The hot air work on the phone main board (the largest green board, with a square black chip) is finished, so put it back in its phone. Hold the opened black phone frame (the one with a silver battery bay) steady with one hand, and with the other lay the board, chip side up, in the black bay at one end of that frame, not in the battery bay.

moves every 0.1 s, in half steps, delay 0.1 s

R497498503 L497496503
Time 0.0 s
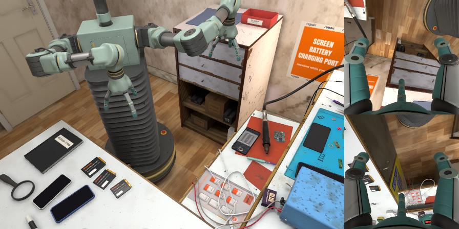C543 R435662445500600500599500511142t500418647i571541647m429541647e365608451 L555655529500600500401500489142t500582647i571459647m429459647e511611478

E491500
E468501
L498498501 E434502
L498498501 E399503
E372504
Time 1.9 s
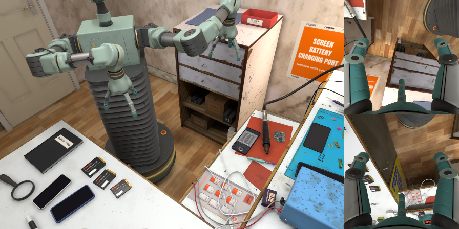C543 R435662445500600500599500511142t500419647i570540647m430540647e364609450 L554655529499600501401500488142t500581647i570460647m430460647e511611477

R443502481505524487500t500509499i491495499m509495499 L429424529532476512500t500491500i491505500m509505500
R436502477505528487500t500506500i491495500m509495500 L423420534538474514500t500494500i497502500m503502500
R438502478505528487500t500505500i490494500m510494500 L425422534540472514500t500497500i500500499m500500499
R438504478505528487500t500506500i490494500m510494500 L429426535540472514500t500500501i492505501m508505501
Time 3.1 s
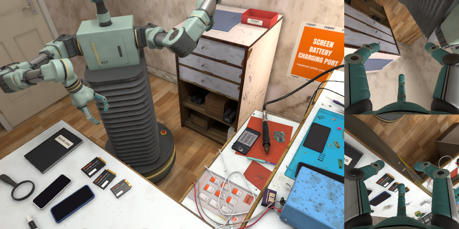C543 R405664433527596503589476462067t500451647i533519647m467519647e324624451 L518617544463576553418500443110t500564647i554469647m446469647e498608471

R438506478505528487500t500512500i489494500m511494500 L422426488533464517500
R438508478506528485500t500512500i495497500m505497500 L424432474529462516500
R439510478506528485500t500513500i495497500m505497500 L425438462528460513500e476498490
R439512480506528485500t500513500 L429450447524458510500
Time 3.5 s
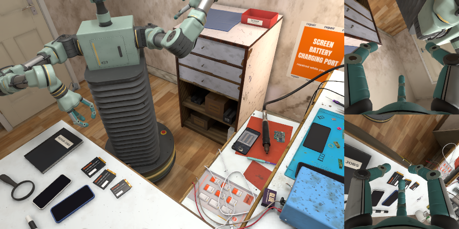C543 R395666429535594501579471446039t500466647i521512647m479512647e312630455 L504603542445561557432506427113t500565646i556468647m444468647e496608470

R441512481505528487500t500503499i494496498m506496498 L431460437520456509500
R445512482505526487500t500508496i486492493m514492493 L444476430515456506500
R453512484505524489500t500503499i497498499m503498499 L456490429512460503500e545574501
R458512487503522488500t500509498i493496497m507496497 L470502432510464501500e624644534
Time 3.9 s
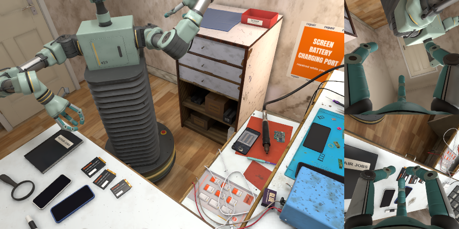C543 R385668425543590498566467433021t500477646i514508645m486508645e302636461 L492596531428550548452514413113t500565646i556468647m444468647e492608468

R462510488502520490500t500511496i491495495m509495495 L481514431509466498500e687676585
R466510489502518490500t500498502i506504503m494504503 L490524427507468496500e689656623
R466510489504518491500e478534521 L497534425506466493500e661614638
R458514487505520489500e482554522 L503546416506464491500e643578660
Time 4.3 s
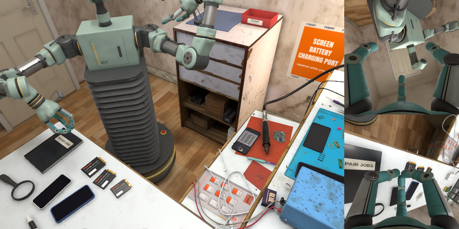C543 R378671422548587494555464424004t500487643i508504642m492504642e295640466 L487597517420549535471520406113t500565646i556468647m444468647e516632478

R449518483505524489500e486570523 L511560410505462487500e630550684
R445524482505526487500e489580528 L526580406506462483500e620520700
R445524482505528487500e493580529 L543590412505462479500e592488689
R445524482506528485500e494580531 L557598422506464477500e565470665
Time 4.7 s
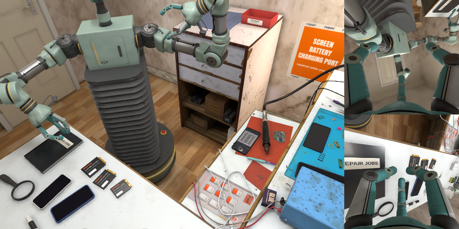C543 R370674419553584490541464417024t500479647i517510647m483510647e291650470 L489607501418554520493525404113t500565646i556468647m444468647e540643508

R445526482505528487500e498576531 L565602430504466476500e539470623
R445528482505528487500e502574532 L572604436505468474500
R447530482505530487500e505568530 L575604441505470472500
R447532482506530485500e506566533 L578602446506474470500
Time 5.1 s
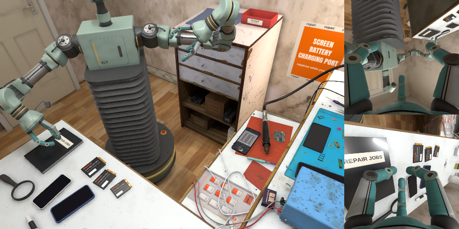C543 R360678415558580483523464410024t500479647i517510647m483510647e290664476 L500626487423564506516529406113t500565646i556468647m444468647e549638532

R449532483505528487500e509560529 L579602448506476470500
R456526487503524488500e512552524 L581600449506476469500
R468520490502518492500e513538516 L582598447506476469500
R481510495501510494500 L581596442507478467500
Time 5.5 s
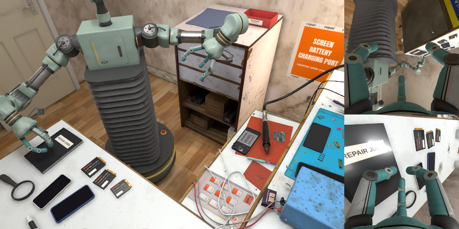C543 R351684411561575476504466406024t500479647i517510647m483510647e291675482 L515645477435576498535528411113t500565646i556468647m444468647e549638537

L581594440506478467500
L580590436507480465500
L581588432507478465500
L580584428507480465500
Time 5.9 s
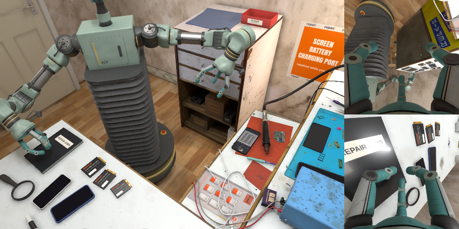C543 R349685410562574473499467406024t500479647i517510647m483510647e292678483 L530662466452587495552523418113t500565646i556468647m444468647e549639533

L579584425507480465500
L579584425507480463500
L579584425507478463500
L582586430509478463500e466508421
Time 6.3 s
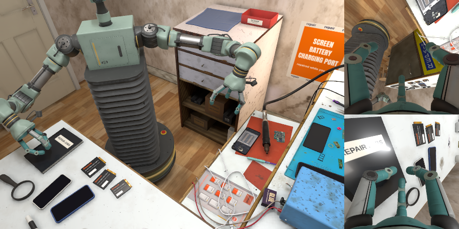C543 R349685410562574473500467406024t500479647i517510647m483510647e292678483 L545678453472596495565515426113t500565646i556468647m444468647e546642522

L582586436509478463500e464504416
L571574450508482467500e465498427
L554556466505486474500e472502441
L529528483502492484500
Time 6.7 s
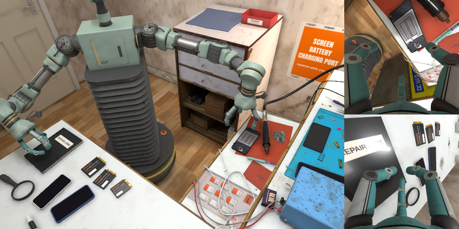C543 R349685410562574473500467406024t500479647i517510647m483510647e292678483 L561694442493600499576505435114t500565646i556468647m444468647e540643508

L512510495
hold
hold
hold
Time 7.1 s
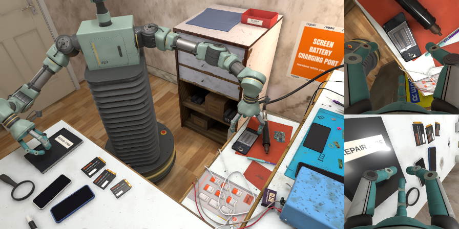C543 R349685410562574473500466406024t500479647i517510647m483510647e292678483 L565698440500600500578500438114t500565646i556468647m444468647e538643505

hold
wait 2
R497496503 L495494503
hold
hold
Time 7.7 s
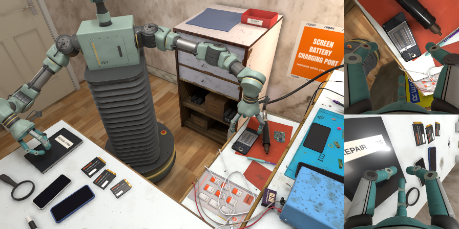C543 R349685411562574473500467406024t500479647i517510647m483510647e292678483 L565698439500600500578500438114t500565646i556468647m444468647e538643505

hold
L496520499
L495548495
L493578494
L493588494
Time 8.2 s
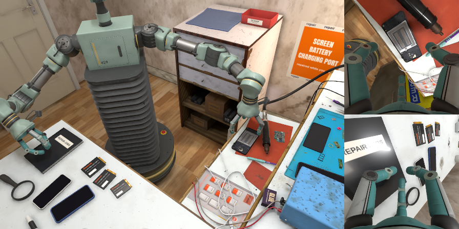C543 R349685411562574473500466406024t500479647i517510647m483510647e292677483 L564701439500600500579500438114t500565646i556468647m444468647e538645505

L496578499
L496556501
L498530501
hold
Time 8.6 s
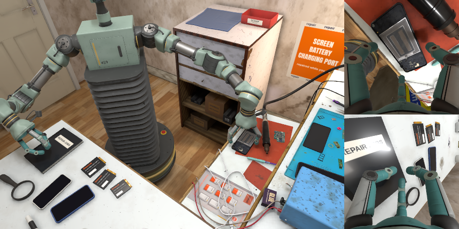C543 R349685411562574473500467406024t500479647i517510647m483510647e292677483 L564716438500600500578500438114t500565646i556468647m444468647e535652503

hold
R500498502
L499496504
hold
L499500504
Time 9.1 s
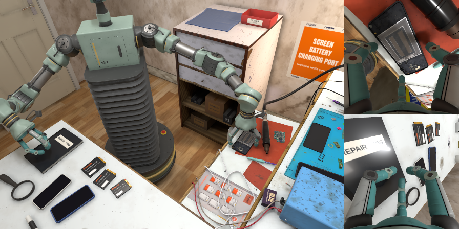C543 R349685411562574473500467406024t500479647i517510647m483510647e292677483 L564717438500600500578500438114t500565646i556468647m444468647e535653503

L497504503
L497508503
L497510503
L498510501
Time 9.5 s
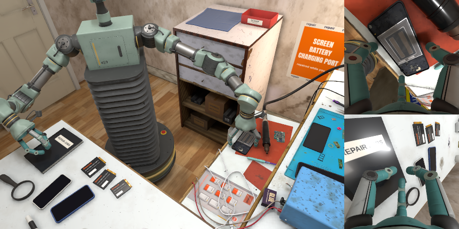C543 R349685411562574473500467406024t500479647i517510647m483510647e292677483 L564718438500600500578500438114t500565646i556468647m444468647e535654503

L498510501
L498506501
hold
L497496503
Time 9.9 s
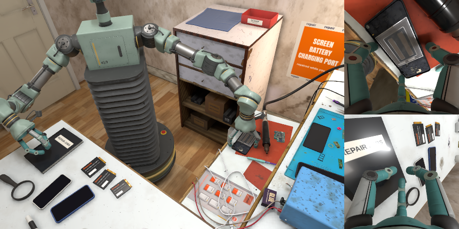C543 R349685411562574473500467406024t500479647i517510647m483510647e292677483 L564720438500600500579500438113t500565646i556468647m444468647e534655502

hold
hold
hold
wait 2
Lt500492500i496502500m504502500
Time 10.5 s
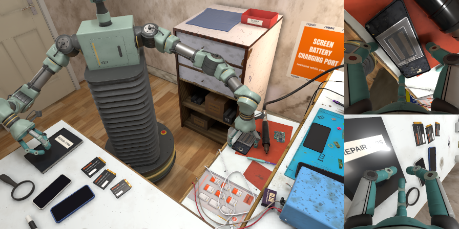C543 R349685411562574473500467406024t500479647i517510647m483510647e292677483 L564720438500600500578500438114t500565646i556468647m444468647e535655503

Lt500491500i490506500m510506500
Lt500493500
L499498504t500500501i495502500m505502500
Lt500502500i499501500m501501500
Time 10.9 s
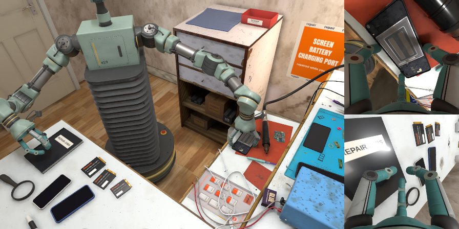C543 R349685411562574473500467406024t500479647i517510647m483510647e292677483 L564720438500600500578500438100t500560646i549471647m451471647e535654503

Lt500497500i494504500m506504500
Lt500491501i488508500m512508500
Lt500489500i485509499m515509499
Lt500488500i489508499m511507499
Lt500482499i489510498m511510498
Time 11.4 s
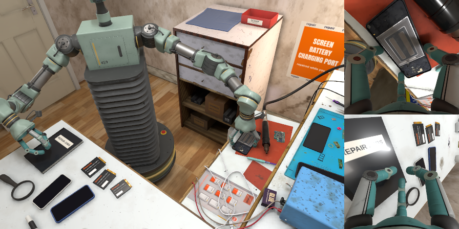C543 R349685411562574473500467406024t500479647i517510647m483510647e292677483 L564720438500600500578500438093t500560647i544473647m456473647e535654503

Lt500486499i495509499m504508499
Lt500489500i499508500m500507500
Lt500491500i502507500m498506500
Lt500492500i502505500m497505500
Lt500493500i502504500m498504500
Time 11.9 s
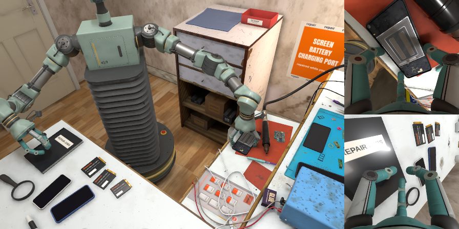C543 R349685411562574473500467406024t500479647i517510647m483510647e292677483 L564720438500600500578500438089t500560646i541474647m459474646e535654503

Lt500494500i502503500m498503500
Lm498502500
L499498504i502502500
Lt500495501m498502500
hold
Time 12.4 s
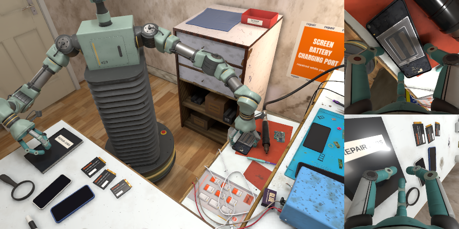C543 R349685411562574473500467406024t500479647i517510647m483510647e292677483 L564720438500600500578500438091t500560646i542473646m458473646e535654503

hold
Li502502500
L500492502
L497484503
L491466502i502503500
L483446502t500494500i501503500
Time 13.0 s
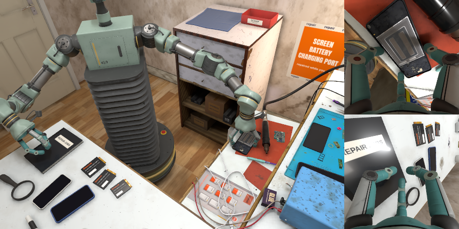C543 R349685411562574473500467406024t500479647i517510647m483510647e292677483 L564720438500600500578500438091t500561647i542473646m458473646e535654503

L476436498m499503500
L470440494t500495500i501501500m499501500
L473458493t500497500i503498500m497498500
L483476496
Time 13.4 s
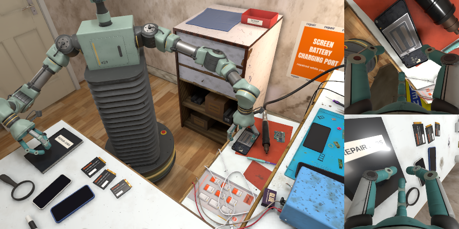C543 R349685411562574473500466406024t500479647i517510647m483510647e292677483 L560711438500600500578500438087t500555647i543475646m457475646e537650505

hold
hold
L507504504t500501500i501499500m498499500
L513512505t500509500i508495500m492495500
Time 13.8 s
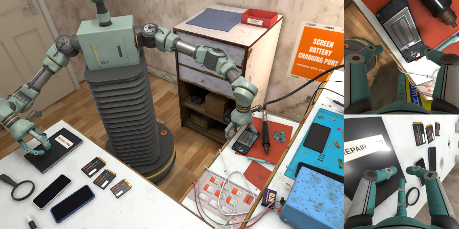C543 R349685411562574473500467406024t500479647i517510647m483510647e292677483 L558708437500600500579500438090t500553647i546473646m454474646e537649505

L521522505499498498500
L521528505t500507500
L517532504
L511534505
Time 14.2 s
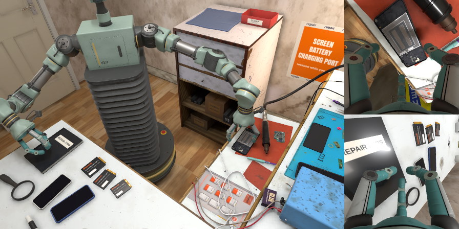C543 R349685411562574473500467406024t500479647i517510647m483510647e292677483 L562712437501600499579499439107t500561647i553469647m447469647e537650504

L505530503
L501520502
L500510502
hold
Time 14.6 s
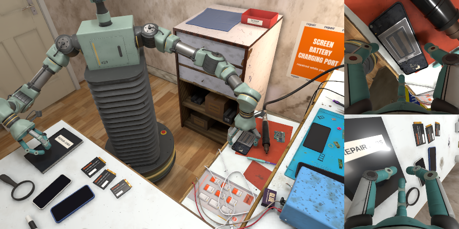C543 R349685411562574473500467406024t500479647i517510647m483510647e292677483 L563717438501600499579499439108t500562647i554469646m446469646e535653503

hold
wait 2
L498500501500498500500
L498506501
L498510501
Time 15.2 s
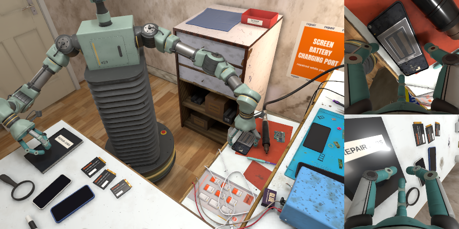C543 R349685411562574473500467406024t500479647i517510647m483510647e292677483 L563718437501600499579499439108t500562647i554469646m446469646e535653503

L499510504
L497510503
L497510503
hold
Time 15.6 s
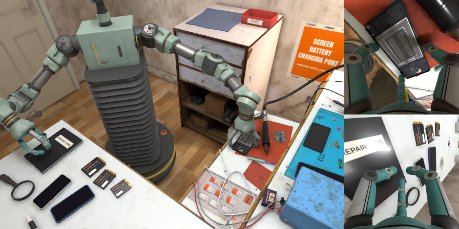C543 R349685411562574473500467406024t500479647i517510647m483510647e292677483 L563720438501600499580499439109t500562647i554469646m446468646e535654503

L500496502
L500496502
hold
hold
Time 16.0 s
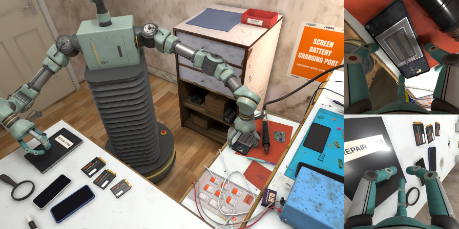C543 R349685410562574473500467406024t500479647i517510647m483510647e292677483 L563720437501600500580499439109t500562647i554469646m446468646e534654502

hold
hold
Lt500495500i497502500m503502500
Lt500493500i495503500m505503500
hold
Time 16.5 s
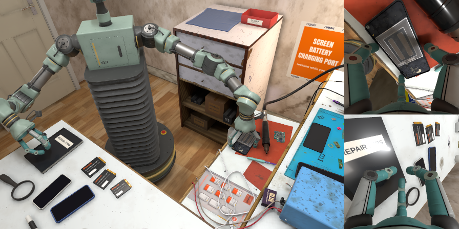C543 R349685411562574473500467406024t500479647i517510647m483510647e292677483 L564720438501600499580499439106t500560647i553469646m447469646e535654503

Lt500502500i495503500m505503500
L497498503i500501500m505504500
hold
L498500501m505503500
Lt500496500i496502500m503502500
Lt500487500i485508500m513508500
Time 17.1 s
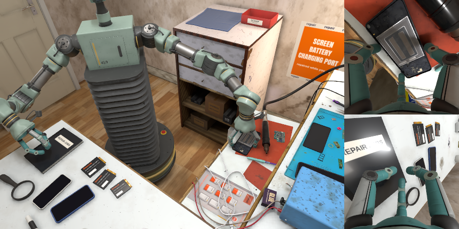C543 R349685411562574473500467406024t500479647i517510647m483510647e292677483 L563720438501600499580499439101t500562647i550471646m453472646e535654503

Lt500478499i475514497m522514497
Lt500476498i474516496m526517495
Lt500475497i482516496m520516495
Lt500472497i488518496m514519495
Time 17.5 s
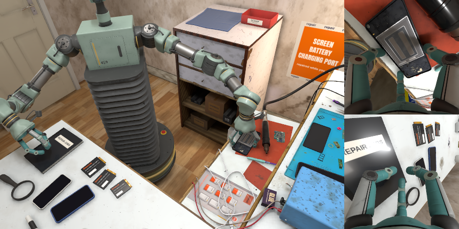C543 R349685411562574473500467406024t500479647i517510647m483510647e292677483 L563720437501600499580499439085t500559647i538473646m463474646e534654502

Li493519497m508520496
Li494520497m507521496
hold
Li495521497m505522496
L499496504
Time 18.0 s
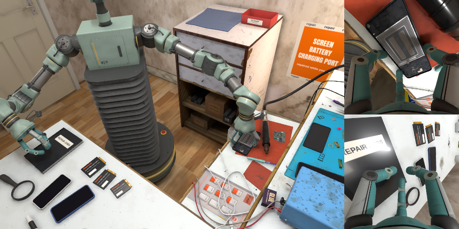C543 R349685411562574473500467406024t500479647i517510647m483510647e292677483 L563720437501600500580499439078t500560646i532475645m469475645e534654502

L499490504i497521497m504522496
L499484504
L497476505i498521497m503521497
L497470505t500471496i480514493m519514493
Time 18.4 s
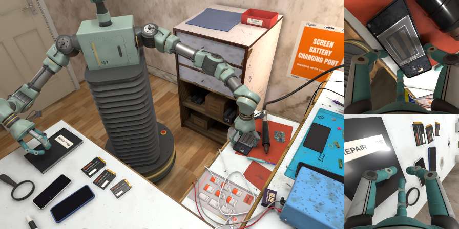C543 R349685411562574473500467406024t500479647i517510647m483510647e292677483 L563719437501600499580499439073t500556646i533478646m469479645e535654503

L495460503
L497452503
L497452505t500472495i490512495m511513495
L497464503
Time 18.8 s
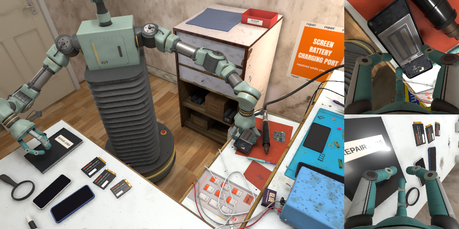C543 R349685410562574473500467406024t500479647i517510647m483510647e292677483 L563714438501600500580499439059t500554647i521480643m480480643e536651504

hold
hold
hold
hold
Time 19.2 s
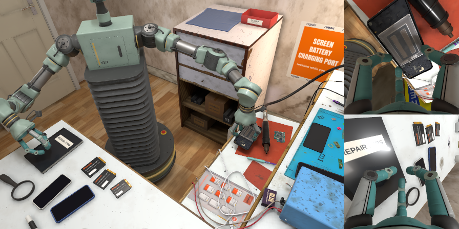C543 R349685411562574473500467406024t500479647i517510647m483510647e292677483 L563710438501600500580499439058t500554647i520480643m481480643e537649505

R517500492489490503500t500493500i507503500m493503500 L494496500
R538502479476478506500i507504500m493504500 L488496499
R567506464458462512500 L480498497498494500500
R586506454447452515500 L479502495498488500500
R603506454439446520500 L479502493499480498500
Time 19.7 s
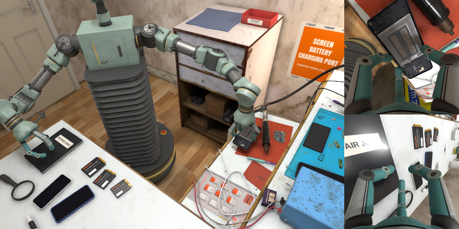C543 R355686407562573471511456411038t500473647i523513647m477513647e295678481 L561710438501600499580499440058t500554647i520480643m481480643e537649505

R610502456435446520500 L482502491499472498500
R613498461433446520500 L482504491499468498500
R614496465433446520500 L484504492499466498500
R615490470432446522500 L484504492500466498500
